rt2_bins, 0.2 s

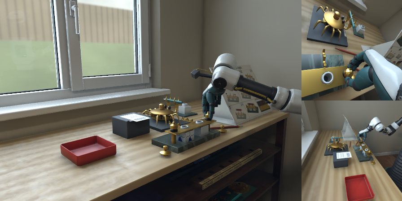R 463 -469 88, 1 1 -100, 41 -91 0, 23, tips 15 27 124, 23 65 125, 7 66 125, -10 40 66, -21 39 59. Base. Camera 384 495 317, 32 -93 -18, -95 -32 -2

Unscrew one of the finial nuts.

0 129 128 127 128 128 89 202 129 129 128 128 128 128 128 128 127 128 128 127 128 128 128 128 128 128
